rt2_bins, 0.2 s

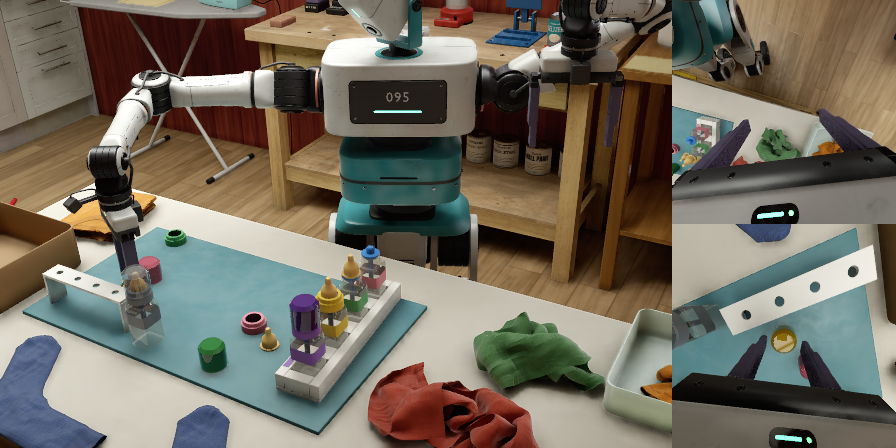R 398 -543 72, 0 0 -100, -81 -58 0, 63. L 288 333 331, 0 0 -100, 0 100 0, 128. Base. Camera 1699 81 916, -87 -13 -48, -12 99 -5

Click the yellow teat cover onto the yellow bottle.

0 128 128 109 128 128 128 130 128 128 128 128 128 128 0 128 128 128
